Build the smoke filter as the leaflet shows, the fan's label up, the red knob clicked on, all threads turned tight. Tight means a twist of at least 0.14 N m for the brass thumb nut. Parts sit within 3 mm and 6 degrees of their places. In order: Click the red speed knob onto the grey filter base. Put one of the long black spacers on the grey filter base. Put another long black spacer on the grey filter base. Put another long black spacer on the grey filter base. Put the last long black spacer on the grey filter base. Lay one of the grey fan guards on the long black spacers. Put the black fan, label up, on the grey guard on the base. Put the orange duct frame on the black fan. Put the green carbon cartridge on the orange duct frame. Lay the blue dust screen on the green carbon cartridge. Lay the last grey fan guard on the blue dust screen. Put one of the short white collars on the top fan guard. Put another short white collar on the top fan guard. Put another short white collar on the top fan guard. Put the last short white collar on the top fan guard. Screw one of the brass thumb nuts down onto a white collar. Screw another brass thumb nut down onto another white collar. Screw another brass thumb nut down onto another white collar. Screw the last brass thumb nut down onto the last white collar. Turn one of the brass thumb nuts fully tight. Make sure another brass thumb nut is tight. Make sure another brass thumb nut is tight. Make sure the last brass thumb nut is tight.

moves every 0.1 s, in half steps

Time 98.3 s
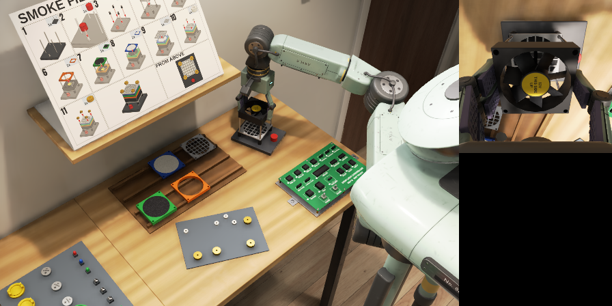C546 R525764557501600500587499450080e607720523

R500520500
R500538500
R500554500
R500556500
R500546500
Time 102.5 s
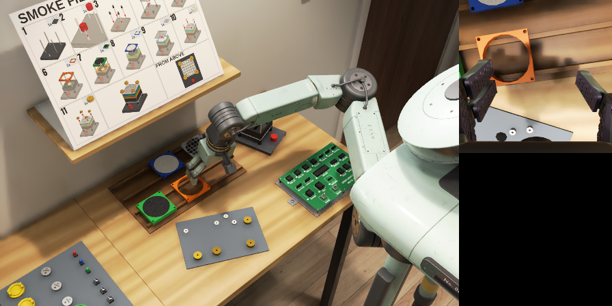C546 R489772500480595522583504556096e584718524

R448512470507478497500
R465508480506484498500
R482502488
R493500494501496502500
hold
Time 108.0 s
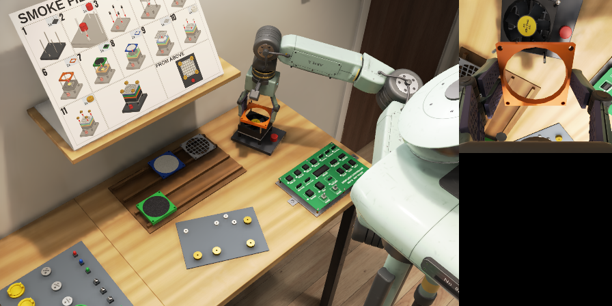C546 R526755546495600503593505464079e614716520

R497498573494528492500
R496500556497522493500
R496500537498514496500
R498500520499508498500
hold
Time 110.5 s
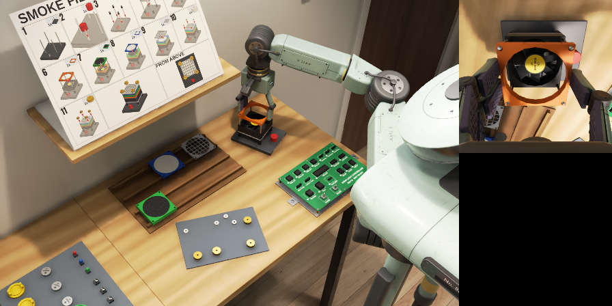C546 R525764557500600500587500450079e607719523

hold
R500504500
R499512498
R500522500
R500528500
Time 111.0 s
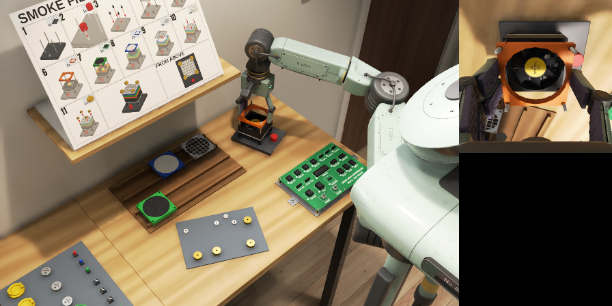C546 R525768557500600500587500450079e608721523

R500530500
R500526500
R500518500
hold
hold
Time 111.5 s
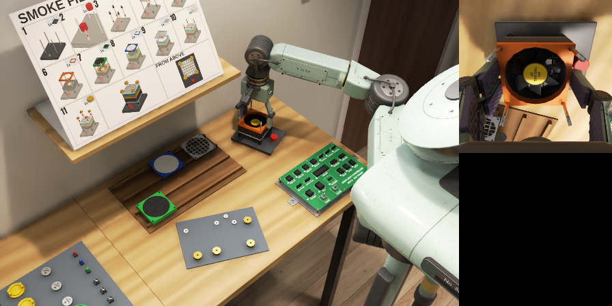C546 R525772557500600500587500450079e608723524

R500502500500498500517
hold
hold
hold
hold
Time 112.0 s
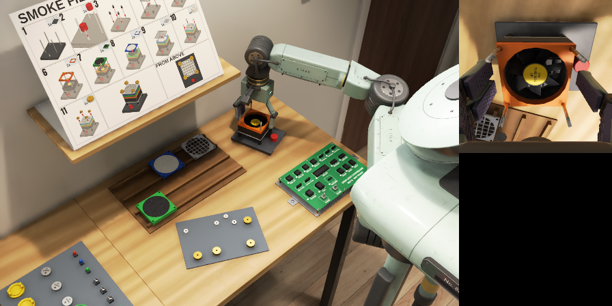C546 R525773557500600500587500451097e608723524

hold
R498496501
R500480500
R500460500
R500440500
R499434498
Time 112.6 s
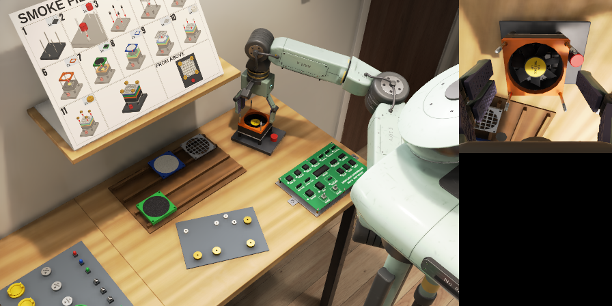C546 R525765557500600500587500451097e607720523

R499450487501496502500
R500472474503492503500
R500490450505484507500
R498500431508476509500
R495506417510470513500
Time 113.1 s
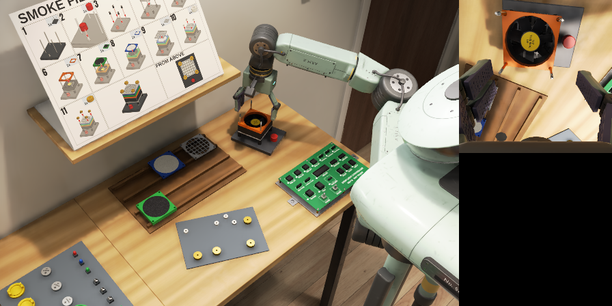C546 R525758548496600504592506461097e613717521

R491510410510468513500
R484514407511466510500
R474516409512466508500
R459518411511466506500
R445520413511466504500
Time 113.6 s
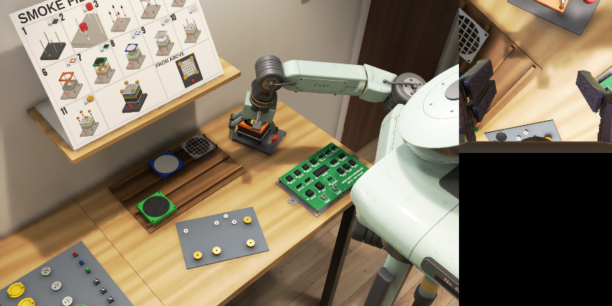C546 R521761526485598512598516489097e618719520

R432520418511466500500
R423518422510466498500
R416518427510466498500
R416516432510468498500
R415516434512470497500
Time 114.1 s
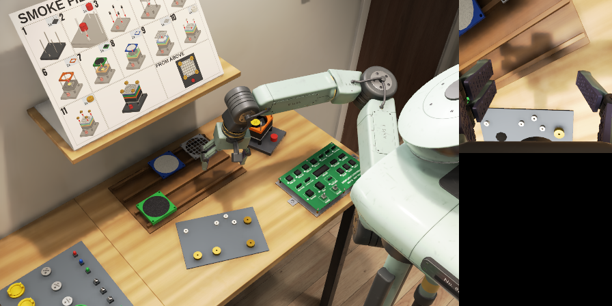C546 R499766504481597517596514523097e596716523

R410516434512468497500
R409516435512468497500
R407516436510468498500
R407516436511470495500
R411516441511470495500
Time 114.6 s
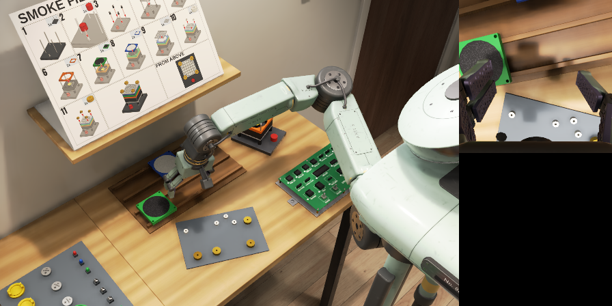C546 R475771487480596522586506550097e566713518

R420512447509474496500
R433510457507478497500
R450508471506484498500
R468506481503490501500
R483502492501494502500
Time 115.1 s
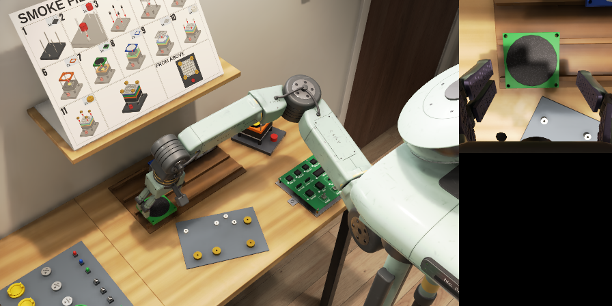C546 R460773477480595524576500565097e548714511

hold
hold
hold
hold
hold
R501500502
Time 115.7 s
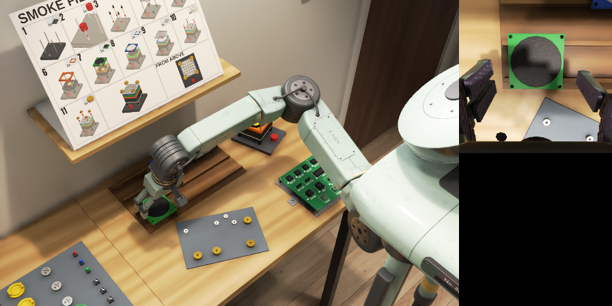C546 R459773476479595524575500566097e548714510

hold
hold
hold
R493514509
R487528516
R489536514
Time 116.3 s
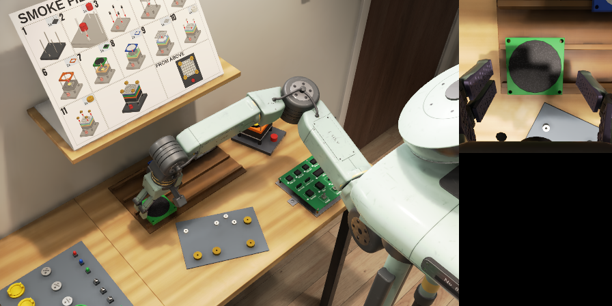C546 R458776478479595524575500566097e548716511

R492534508499500498500
R495524504493500494500
R497512503487500490500
R498504501484500487500
R500504500483500486500
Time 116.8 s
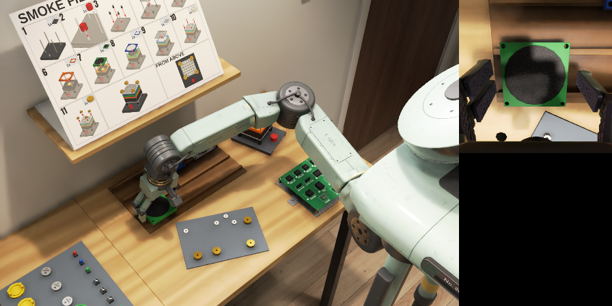C546 R456781480485598516575500566097e546721511

R498506501482500484500
R497504503482500484500
R499504503485500485500
R498502501489500490500
R500506500492500492500
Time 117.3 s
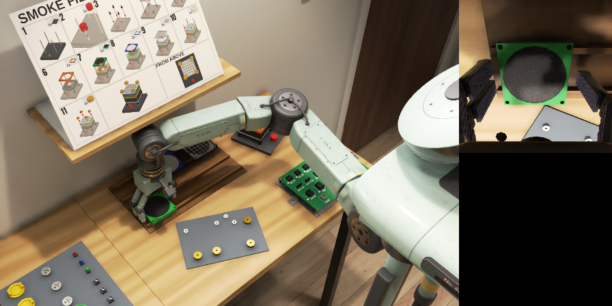C546 R456783480498600503575500566097e542725510

R500508500
hold
R498502501500500500500
R500500500500500500474
hold
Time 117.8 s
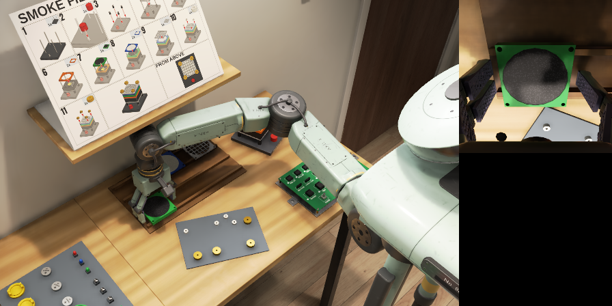C546 R456784480500600500575500566097e541726510

hold
hold
hold
hold
hold
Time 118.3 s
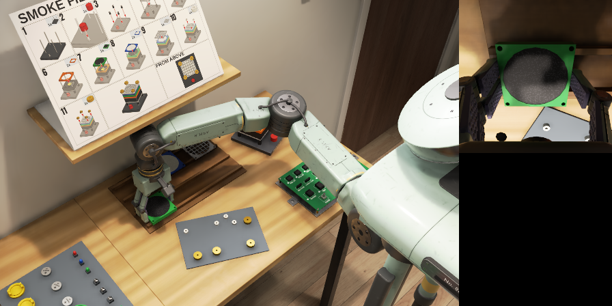C546 R456784480500600500575500566080e541726510

hold
hold
R504496498501502502500
R511490495504504505500
R528482488510510509500
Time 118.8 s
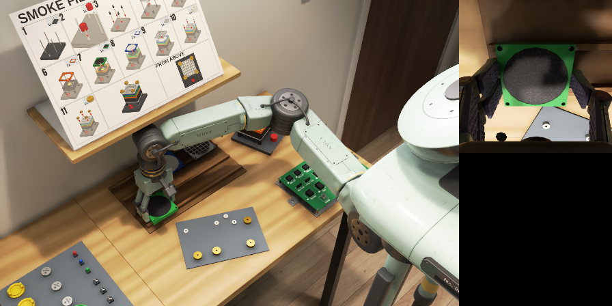C546 R458782479498600503577500564079e542725511

R544478485514514511500
R561468491515520515500
R576460504513524516500
R587458524508528514500
R593460543502530510500
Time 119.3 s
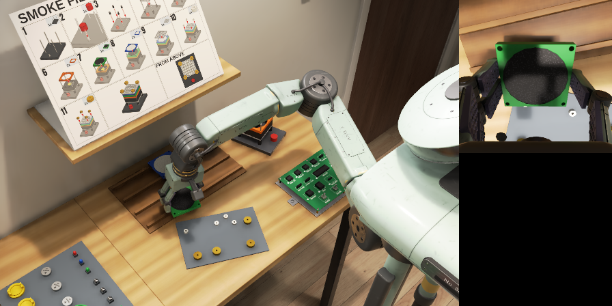C546 R474774479486598516587504550079e560714516

R592466556497532508500e609488531
R591470563493532505500
R589472568493532503500
R586474572493530503500
R582476573491530504500
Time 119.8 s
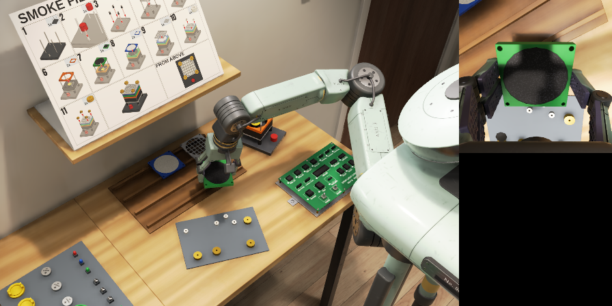C546 R497766496484598516597512523079e589713522

R581476576490530502500
R581474581489532500500
R577474582491532500500
R571476587491532500500
R562476593490532498500
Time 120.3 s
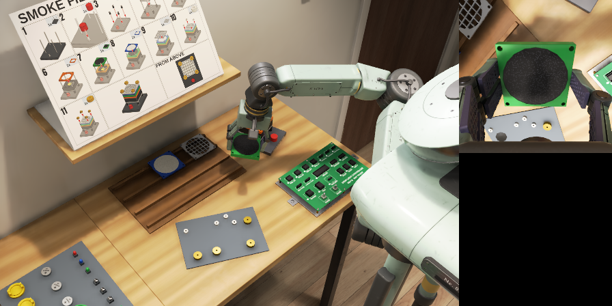C546 R519759519486599510599515491079e614715520

R550478600489534496500
R535482605489534494500
R520486611489536490500
R507490606491532489500
R501492598493528490500
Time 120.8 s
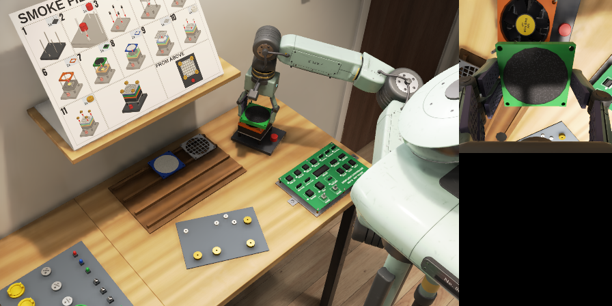C546 R526755546495600502592505461079e614715520

R498496581496524491500
R497498558498518494500
R496498537500512496500
R497498519
hold
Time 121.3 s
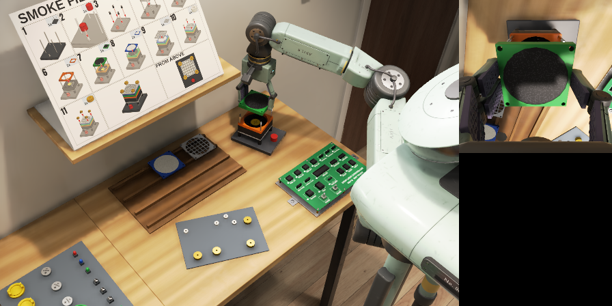C546 R526754558500600500587500450079e606714522

hold
hold
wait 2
R499512498
R499522498
R500526500
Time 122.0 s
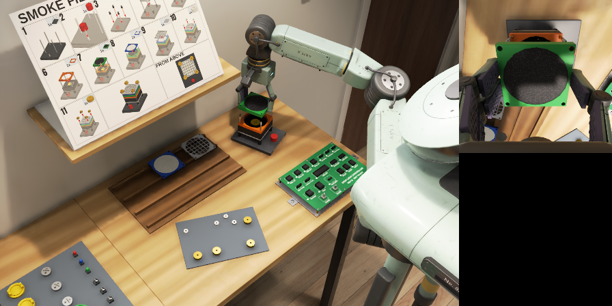C546 R525756557500600501587500451079e606715522

R500522500
R502516499
R502512499
R501510502
R500510500
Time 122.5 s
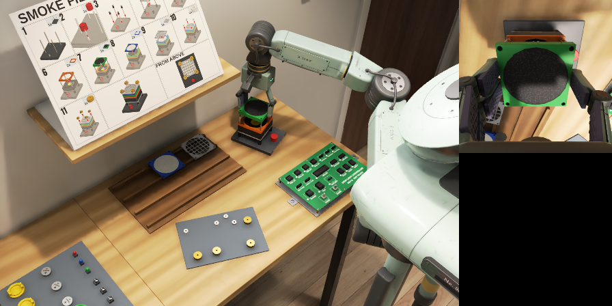C546 R525761557500600501587500451079e607717523

R500512500
R500512500
R498510501
R498508501499498498500
hold
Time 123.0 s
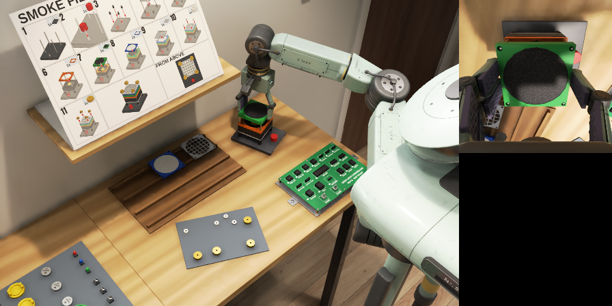C546 R525764557501600500587500451079e607718523

R499502498
R499502498501500502500
R502502499500502500500
R503502501
R501502502
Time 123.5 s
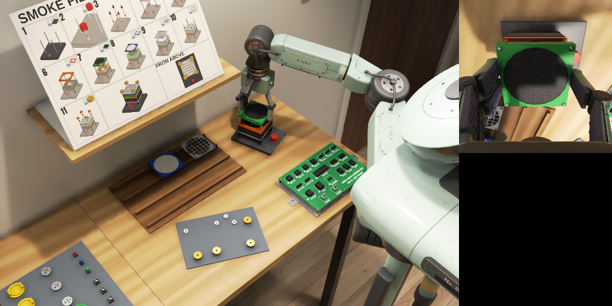C546 R525764557501600500587499450079e607718523

R501502502
R500504500
R500514500
R500524500
R500526500
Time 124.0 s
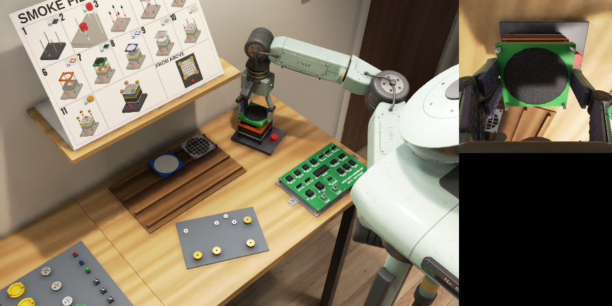C546 R525767557501600500587499450079e608720523

R498520501
R500510500
hold
hold
R500502500500498500517
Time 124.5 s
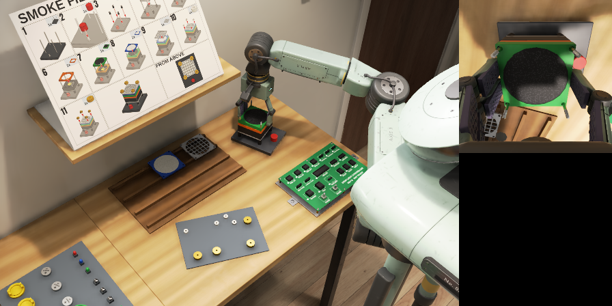C546 R525770557501600500587500450079e608721524

hold
R500502500500500500500
hold
hold
hold
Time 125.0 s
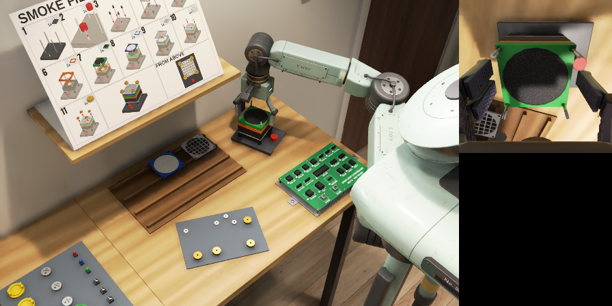C546 R525770557500600500587500451097e608721524

R500488500
R500470500
R500452500
R499442498
R500450489503496501500
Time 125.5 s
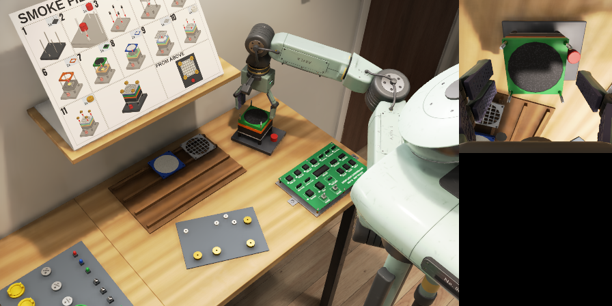C546 R525761557500600500587500451097e607717523

R499470477504490505500
R499488461508482509500
R497498449512474512500
R495504443516472511500
R491508443516470511500
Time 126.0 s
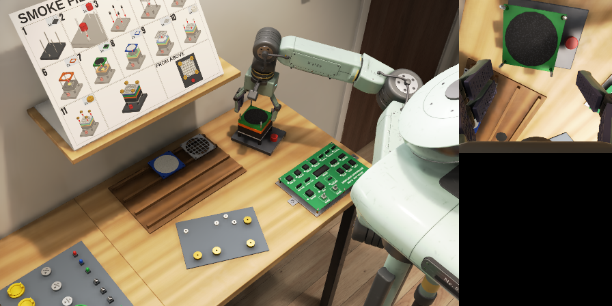C546 R525757548493599507593509464097e615716520

R485512445516470511500
R479516450516472511500
R472520451517470508500
R464522452518470507500
R458522457518470507500
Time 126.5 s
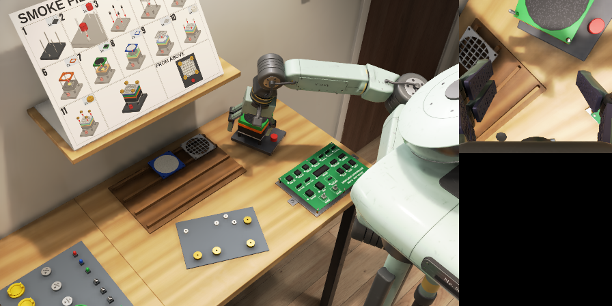C546 R520761535481596520598520492097e620719520

R449522459519470505500
R442520462519470503500
R434522463520470502500
R427520468520472502500
R421520469522470499500
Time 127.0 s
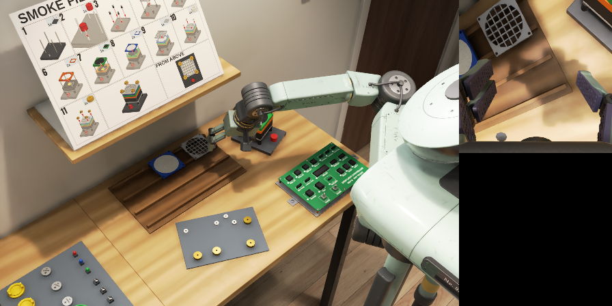C546 R503768524471590531594522526097e609719523

R417518470523470499500
R414520472523470499500
R411518475523470497500
R410516478524472494500
R413514481522474495500
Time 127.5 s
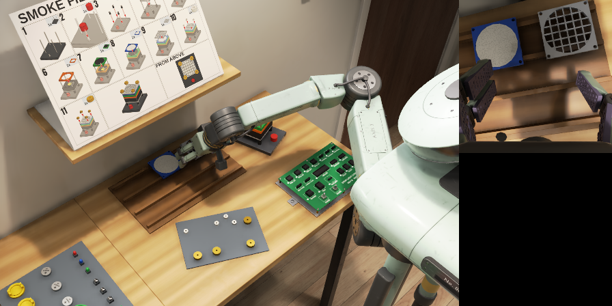C546 R480772517464584541584510553097e587716523

R421512484520476496500
R439506490514482496500
R457502492510488498500
R477502497506494499500
hold
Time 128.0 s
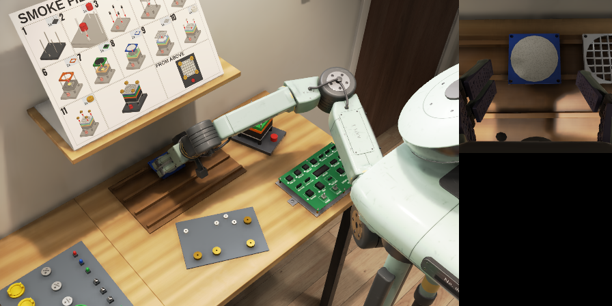C546 R466774514461580545576500565097e572716521

R498500501
hold
hold
R490510513e495516504
R480522524
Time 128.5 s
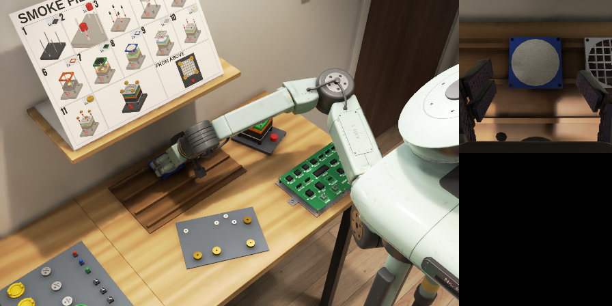C546 R464776515461580545576500565096e572717521

R475528528497500497500
R476524526496498495500
R486516517490500491500
R494508507484500487500
R498504501482500484500
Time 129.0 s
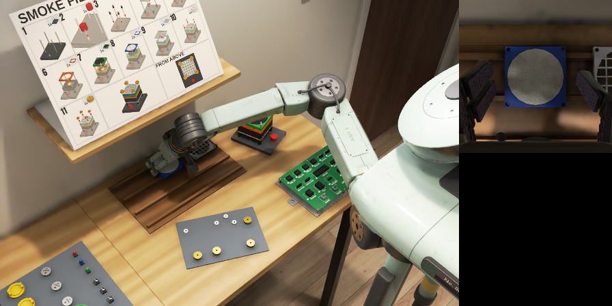C546 R460780520466586539575500566097e567721521

R498504501482500484500
R499504503482500484500
R499504503480500485500
R499504503480500485500
R498504501482500484500
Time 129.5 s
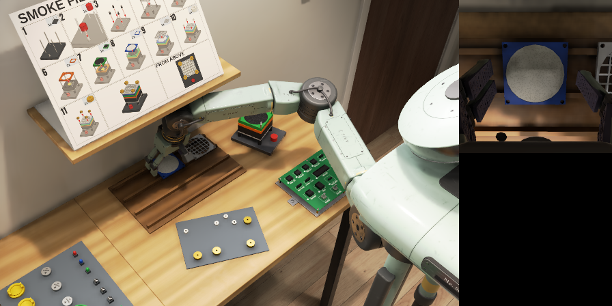C546 R460781520480596522575501566097e562723520

R496504502482500484500
R496504502482500484500
R499504503482500484500
R499504503482500484500
R499502503485500485500
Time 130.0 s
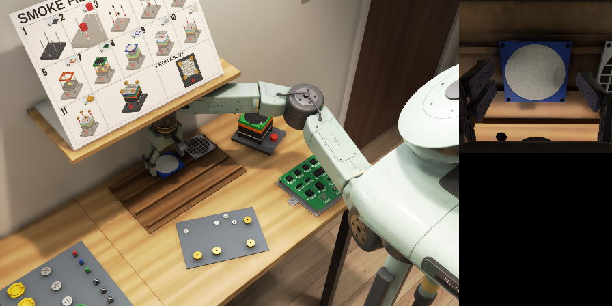C546 R459782521494600507575500566097e553727517

R498502501488500488500
R498506501492500492500
R500510500
hold
R500502500500500500500
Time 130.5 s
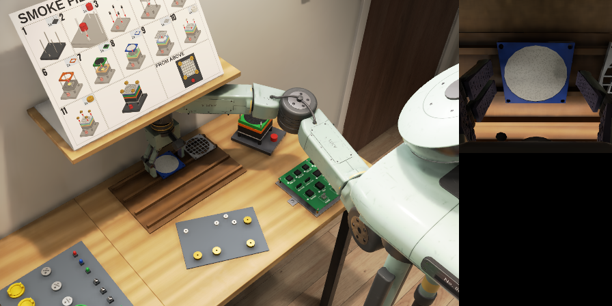C546 R459784521500600500575500566097e549728516

hold
R500500500500500500474
hold
hold
hold
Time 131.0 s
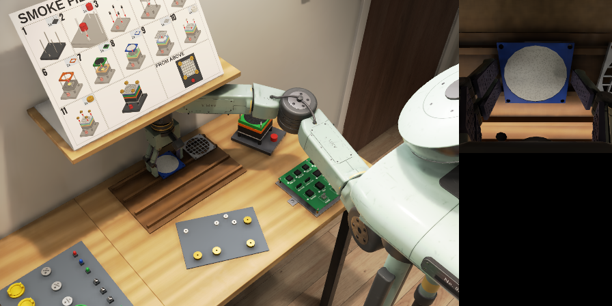C546 R459784521500600500575500566086e549728516

hold
hold
hold
hold
hold
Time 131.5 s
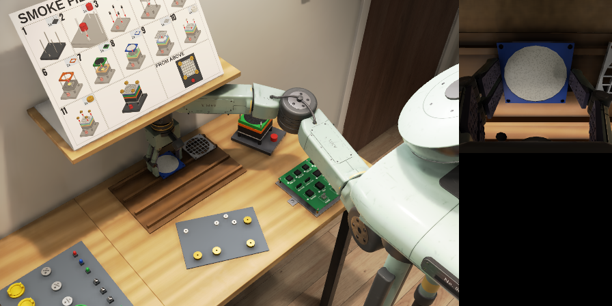C546 R459784521500600500575500566079e549728516

R500494500503500503500
R500490500507500506500
R502488499512502512500
R501490497518502516500
R502490499521500519500
